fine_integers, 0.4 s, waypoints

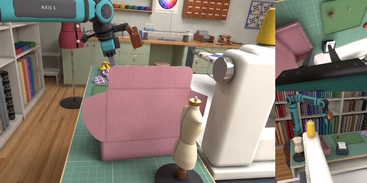R 497 367 271, 27 22 -94, -5 98 21, 44. Camera 472 -449 487, 15 92 -37, 99 -13 8
49662,36661,27087,-346,28477,3158,4400

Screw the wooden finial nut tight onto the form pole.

46041,48311,16158,-507,29728,2477,4401
